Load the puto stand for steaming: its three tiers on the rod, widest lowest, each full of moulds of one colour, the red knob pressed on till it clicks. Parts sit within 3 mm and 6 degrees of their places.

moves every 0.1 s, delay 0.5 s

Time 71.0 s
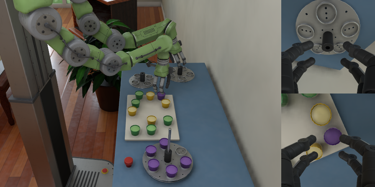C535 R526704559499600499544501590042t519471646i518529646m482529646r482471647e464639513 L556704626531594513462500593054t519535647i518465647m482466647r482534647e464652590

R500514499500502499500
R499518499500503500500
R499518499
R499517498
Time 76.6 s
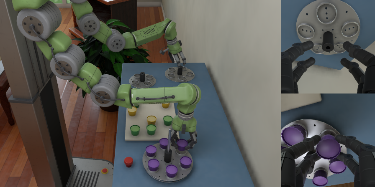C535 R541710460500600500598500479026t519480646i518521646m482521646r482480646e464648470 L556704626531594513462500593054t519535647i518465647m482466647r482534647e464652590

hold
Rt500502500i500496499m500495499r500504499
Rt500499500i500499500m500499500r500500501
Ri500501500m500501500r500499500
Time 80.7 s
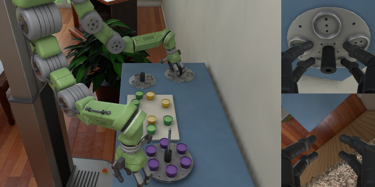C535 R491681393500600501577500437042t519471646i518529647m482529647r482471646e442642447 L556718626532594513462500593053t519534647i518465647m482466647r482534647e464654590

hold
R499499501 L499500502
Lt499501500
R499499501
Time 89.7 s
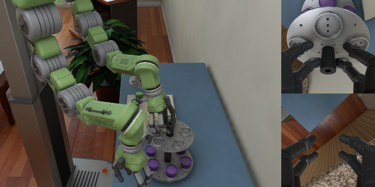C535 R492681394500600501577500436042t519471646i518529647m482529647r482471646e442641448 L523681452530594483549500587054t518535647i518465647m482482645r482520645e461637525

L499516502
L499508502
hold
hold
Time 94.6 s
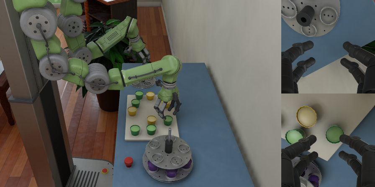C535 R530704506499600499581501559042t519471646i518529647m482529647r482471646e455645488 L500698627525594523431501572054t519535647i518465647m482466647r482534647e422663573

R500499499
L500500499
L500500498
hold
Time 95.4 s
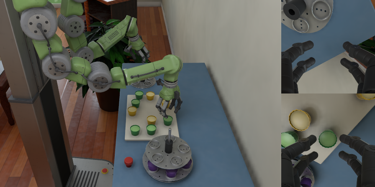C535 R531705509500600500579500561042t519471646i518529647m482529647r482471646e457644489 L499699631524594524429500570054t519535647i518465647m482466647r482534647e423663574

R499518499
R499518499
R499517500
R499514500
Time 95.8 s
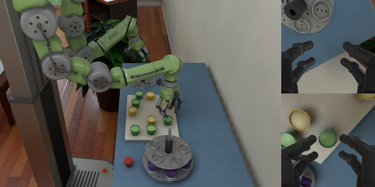C535 R531706509500600500579500561042t519471646i518529647m482529647r482471646e457645489 L499699631524594524429500570054t519535647i518465647m482466647r482534647e423663574

R499507500
R499502499
hold
hold
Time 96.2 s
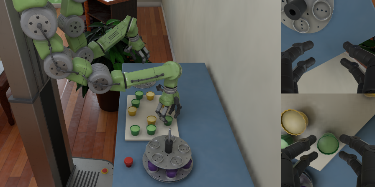C535 R531714509500600500579500561042t519471646i518529647m482529647r482471646e457646489 L499699631524594524429500570054t519535647i518465647m482466647r482534647e423663574

hold
hold
Rt500505500i500495500m500495500r500505500
hold
Rt500505500i500495500m500495500
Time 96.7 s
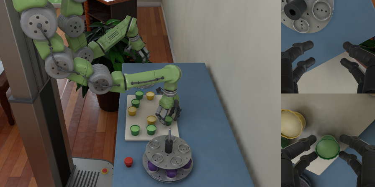C535 R531716509500600500579500561042t519471646i518529647m482529647r482471646e457647489 L499699631524594524429500570054t519535647i518465647m482466647r482534647e423663574

Rt500505500i500495500m500495500r500505500
Rt500505500i500495500m500495500r500505500
Rt500505500i500495500m500495500r500505500
Rt500499500i500498500m500500499r500499500
Rt500503499i500494498m500494498r500505498
Rt500507497i500490496m500489496r500510496
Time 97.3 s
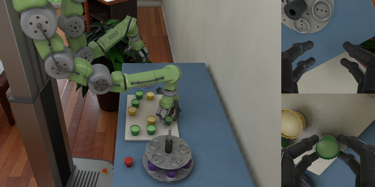C535 R531716509500600500579500561030t519477646i518524647m482524647r482476646e457647489 L499699631524594524429500570054t519535647i518465647m482466647r482534647e423663574

Rt500511496i500487495m500485495r500515495
R499493499
R499482499m500487496
R498471494500503500500
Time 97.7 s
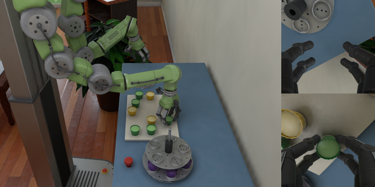C535 R531716509500600500579500561027t519478647i518522647m482523647r482477647e457647489 L499699631524594524429500570054t519535647i518465647m482466647r482534647e423663574

R498463485500506500500
R497465471500508500500
R497474457500508500500
R496482448500508501500
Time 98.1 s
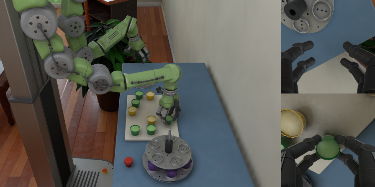C535 R531714509500600500579500561023t519481646i518520646m482521646r482479646e457647489 L499699631524594524429500570054t519535647i518465647m482466647r482534647e423663574

R496485445499508501500
R497485445499509500500
R497486447499509500500
R496490456500507501500
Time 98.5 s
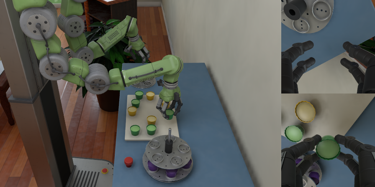C535 R531700500501600500584499554023t519481646i518520646m482521646r482479646e455645486 L499699631524594524429500570054t519535647i518465647m482466647r482534647e423663574

R497495470500504500500
R498499483499502500500
R499500493
hold
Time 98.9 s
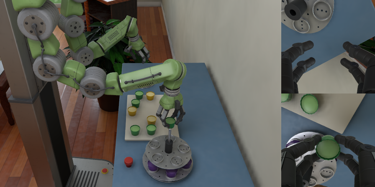C535 R529693474501600500591499541023t519481646i518520646m482521646r482479646e453643476 L499699631524594524429500570054t519535647i518465647m482466647r482534647e423663574

hold
hold
R499507500
R499514499
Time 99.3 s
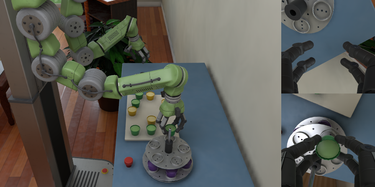C535 R529692465500600500593500538023t519481646i518520646m482521646r482479646e453643473 L499699631524594524429500570054t519535647i518465647m482466647r482534647e423663574

R499515499
R500512500
R500510500
R499508500
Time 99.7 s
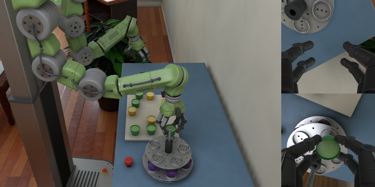C535 R529692465500600500593500538023t519481646i518520646m482521646r482479646e453643473 L499699631524594524429500570054t519535647i518465647m482466647r482534647e423663574

R498504500
hold
hold
hold
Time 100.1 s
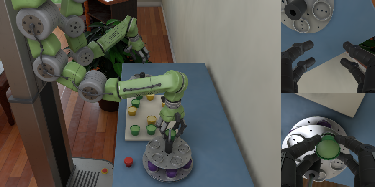C535 R529699465500600500593500538023t519481646i518520646m482521646r482479646e453645473 L499699631524594524429500570054t519535647i518465647m482466647r482534647e423663574

Rt499504499i500494498m500493498r500507498
Rt500501500i500499500m500499500r500501500
Rt500499500i500501500m500501500r500499500
Rt500498500i500502500m500501500r500498500
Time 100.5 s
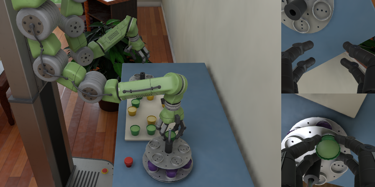C535 R529701465500600500593500538023t519481646i518520646m482521646r482479646e453646473 L499699631524594524429500570054t519535647i518465647m482466647r482534647e423663574

Rt500498500i500502500m500502500r500498500
Rt500497500i500503500m500503500r500497500
Rt500493500i500507500m500507500r500493500
Rt499493500m500505500r500494500
Rr500497500
Rr500499500
R499493500
R499482500500498500500
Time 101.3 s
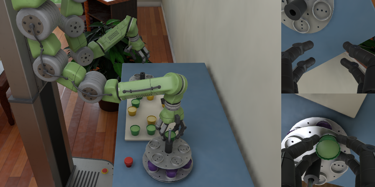C535 R529701465500600500593500538032t519476646i518524646m482526646r482474646e453646473 L499699631524594524429500570054t519535647i518465647m482466647r482534647e423663574

R493477504500494500500
R482479512500489500500e486492505 Le500501500
R471491520500485500500
R463506526500484500500
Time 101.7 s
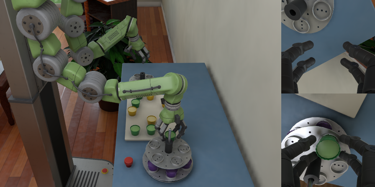C535 R529700465500600500593500538042t518471646i518529646m482529646r482471646e453646473 L499699631524594524429500570054t519535647i518465647m482466647r482534647e423663574

R459516529500484501500
R458519530500484501500
R458520529500485501500
R459519528500485501500
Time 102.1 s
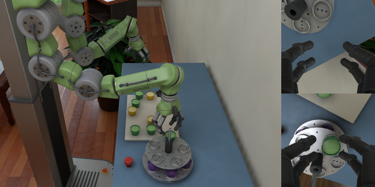C535 R522692470501600500586499551042t518471646i518529646m482529646r482471646e446644475 L499699631524594525429500570054t519535647i518465647m482466647r482534647e423663574

R464515525501487500500
R473510519501490500500
R483506512501494501500
R492503505500497501500
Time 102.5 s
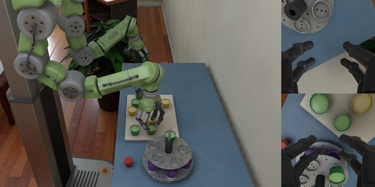C535 R506698481501600499573500568042t518471646i518529646m482529646r482471646e433648478 L499699631524594524429500570054t519535647i518465647m482466647r482534647e423663574

hold
hold
hold
hold
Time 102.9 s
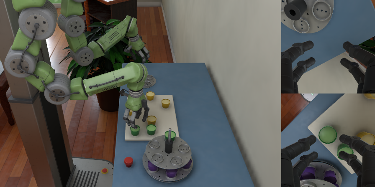C535 R492704492500600500559500580042t518471646i518529646m482529646r482471646e417651478 L499699631524594524429500570054t519535647i518465647m482466647r482534647e424663574

R499507500
R499514499
R499518499
R499519500
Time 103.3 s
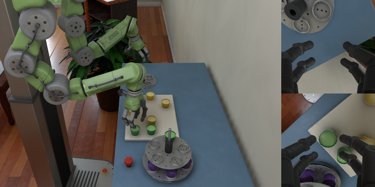C535 R492705492500600499559501581042t518471646i518529646m482529646r482471646e417651478 L499699631524594524429500570054t519535647i518465647m482466647r482534647e424663574

R499518500
R500514499
R499507500501500499500
hold
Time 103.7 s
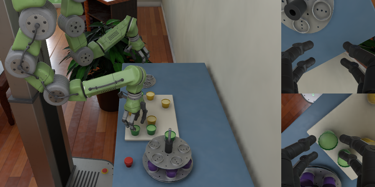C535 R492710492500600499559501581042t518471646i518529646m482529646r482471646e417653478 L499699631524594524429500570054t519535647i518465647m482466647r482534647e424663574

hold
R499500499
Rt500502500i500498500m500498500r500502500
Rt500504500i500496500m500495500r500504500
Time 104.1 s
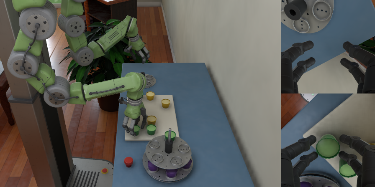C535 R492716492500600500559500581042t518471646i518529646m482529646r482471646e416655478 L499699631524594524429500570054t519535647i518465647m482466647r482534647e424663574

hold
R499499500t500504500i500496500m500495500r500504500
Rt500504500i500496500m500495500r500504500
Rt500504500i500496500m500495500r500504500
Rt500504500i500496500m500495500r500504500
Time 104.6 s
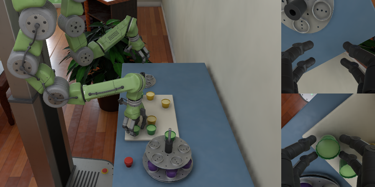C535 R492716492500600500559500581039t518472646i518528646m482528646r482472646e416655478 L499699631524594524429500570054t519535647i518465647m482466647r482534647e424663574

Rt500499500i500496500m500501500r500501500
Rt500501499i500498499m500497499r500502499
Rt500505498i500493498m500492497r500508498
Rt500510497i500489496m500486495r500513496
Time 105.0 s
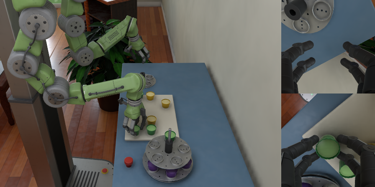C535 R492716492500600500559500581030t518477646i518523646m482522647r482476646e416655478 L499699631524594524429500570054t519535647i518465647m482466647r482534647e424663574

Ri500488497r500513496
R499498500
R499490500i500489497
R500480499500498500500
